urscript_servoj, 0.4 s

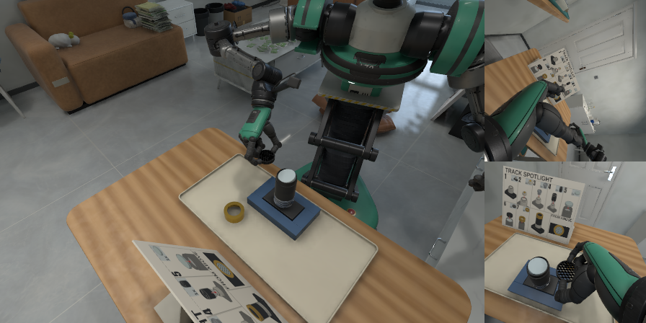R joints 75 68 -68 127 47 -63 94, 523 -163 164, 16 44 -88, 94 -35 0, 25, tips 16 20 107, 16 75 107, 6 45 63, -10 42 56, -22 42 51. L joints 15 32 24 118 97 -64 70, 495 239 334, 12 -98 17, -95 -6 32, 96, tips 15 12 123, 21 -106 124, 4 -106 125, -13 -107 122, -28 -104 102. Torso joints 205. Base. Camera 991 11 667, -62 -33 -71, -44 90 -3
servoj([1.3036, 1.1938, -1.1951, 2.2176, 0.8288, -1.1006, 1.6365]) # right
rq_move(187) # right
set_thumb([0.016, 0.020, 0.107]) # right
set_index([0.016, 0.075, 0.107]) # right
set_middle([0.006, 0.045, 0.063]) # right
set_ring([-0.010, 0.042, 0.056]) # right
set_little([-0.022, 0.042, 0.051]) # right
servoj([0.2606, 0.5632, 0.4114, 2.0654, 1.6953, -1.1248, 1.2234]) # left
rq_move(0) # left
set_thumb([0.015, 0.012, 0.123]) # left
set_index([0.021, -0.106, 0.124]) # left
set_middle([0.004, -0.106, 0.125]) # left
set_ring([-0.013, -0.107, 0.122]) # left
set_little([-0.028, -0.104, 0.102]) # left
set_torso([0.205])
set_base([0.000, 0.000, 0.0000])

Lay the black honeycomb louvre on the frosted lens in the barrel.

servoj([1.3128, 1.1657, -1.1974, 2.2076, 0.8245, -1.1327, 1.6341]) # right
rq_move(228) # right
set_thumb([0.016, 0.027, 0.105]) # right
set_index([0.018, 0.067, 0.105]) # right
set_middle([0.006, 0.044, 0.063]) # right
set_little([-0.021, 0.042, 0.051]) # right
servoj([0.2609, 0.5632, 0.4112, 2.0645, 1.6956, -1.1250, 1.2229]) # left
